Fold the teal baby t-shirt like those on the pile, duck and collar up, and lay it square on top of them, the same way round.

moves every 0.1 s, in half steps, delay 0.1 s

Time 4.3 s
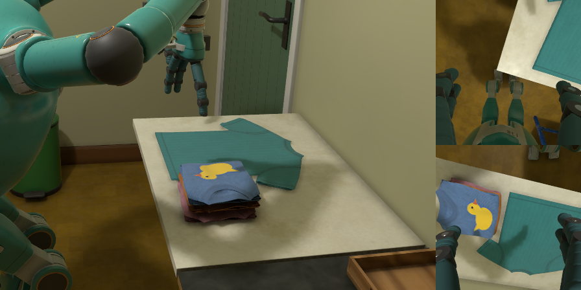C525 R490613548500600499452501588126t500425646i512574647m488574647e461572482 L467613634500600499547499412126t500575645i512426647m488426647e421562694

hold
B501498498
B502493493
B503487487
B505481480
B507475475
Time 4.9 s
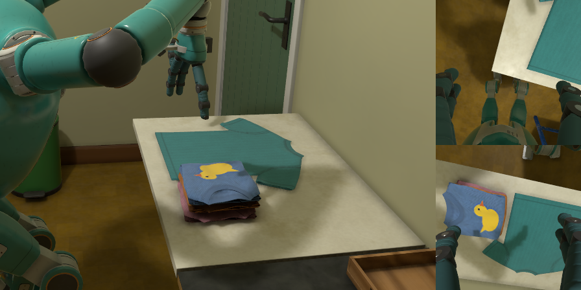C525 R491613542500600499454501589126t500425646i512574647m488574647e461572478 L471613629501600499545499411126t500575645i512426647m488426647e425562690

B508471470
B509468467
B509466466
B509465465
B508467466
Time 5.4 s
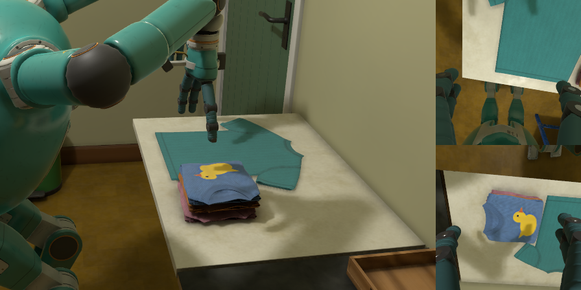C525 R497613514500600499465501594126t500425646i512574647m488574647e460572455 L488613603500600499534499406126t500575645i512426647m488426647e448562671

B508469468
B507472472
B506477476
B505483482
B503489488
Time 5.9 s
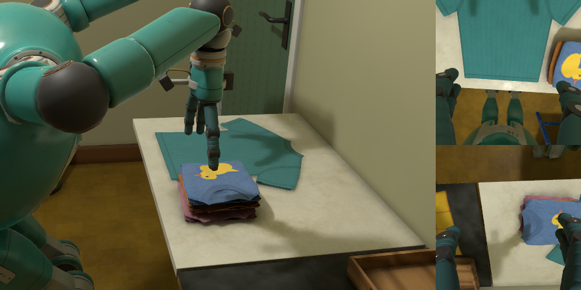C525 R499613488500600499476501597126t500425646i512574647m488574647e455572433 L500613577500600500523500403126t500575645i512426647m488426647e468562648

B501495494
hold
hold
hold
hold
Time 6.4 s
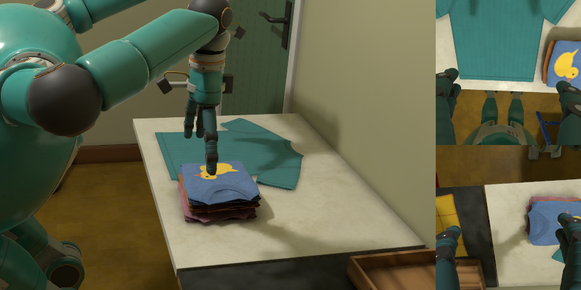C525 R498613485500600499478501597126t500425646i512574647m488574647e453572429 L501613574500600499522499402126t500575645i512426647m488426647e472562644

hold
hold
hold
Rt500502500i500499500m500499500 L502502508t500498501i500502501m500502501
Rt500507503i500495502m500495502 L507506518t500493503i500506502m500506502
Rt500503501i500498501m500498501 L509508524t500497501i500502501m500502501
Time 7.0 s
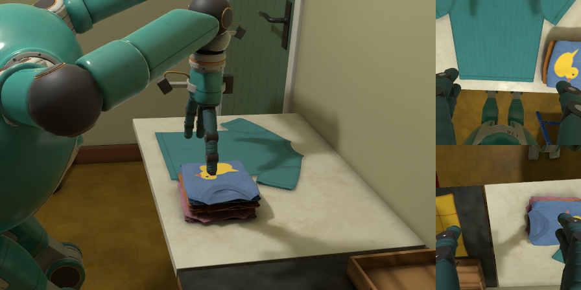C525 R498613485500600499478501597126t500426646i512573647m488573647e453572429 L501613575500600499522499402126t500575646i512426647m488426647e472562644

Rt500510503i500492502m500492502 L509508526t500490503i500507502m500507502
Rt500499498i500499499m500499499 L511508527t500501498i500500499m500500499
Rt500500498i500499499m500499499 L512510531t500500498i500501499m500501499
Rt500499497i500500498m500500498 L512512533t500501497i500500498m500500498
Rt500502499i500494499m500494499 L514512533t500496499i500506499m500506499
